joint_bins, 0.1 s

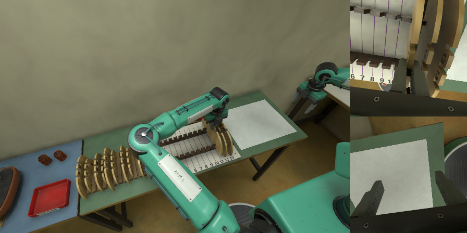R joints 132 71 -124 113 -76 91 -51, 493 -412 980, 0 0 -100, -100 1 0, 82. L joints 106 29 -99 103 103 -85 72, 549 75 949, -1 0 -100, -1 -100 0, 8. Torso joints 529. Base. Camera 106 392 1646, 63 -17 -76, -31 -95 -5

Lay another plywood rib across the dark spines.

128 128 128 128 128 128 128 190 127 128 126 129 126 130 128 15 128 128 128 128
